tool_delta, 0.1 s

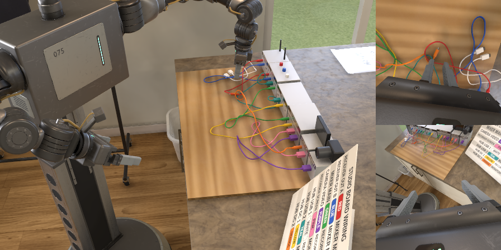R -209 670 764, 51 66 55, 73 0 -68, 110. L 159 907 1501, -15 99 2, 15 0 99, 23. Base. Camera 1028, -4 62 79, 100 6 0

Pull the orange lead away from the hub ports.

R500500500 L499495497499500505495 B500500500
